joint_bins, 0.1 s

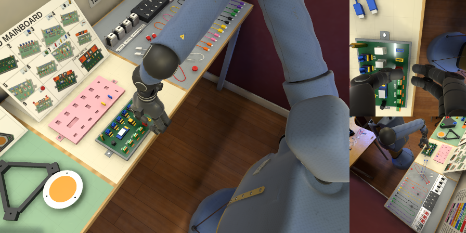R joints 134 22 -112 126 -62 29 12, 557 -2 782, 1 1 -100, -100 -4 -1, 17, tips 0 -21 160, 15 19 160, -15 19 160. Torso joints 321. Base. Camera 233 352 1618, 27 -44 -85, -83 -56 3

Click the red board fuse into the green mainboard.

128 128 128 128 128 128 128 28 128 128 127 128 128 128 128 128 128 128 128 128 128
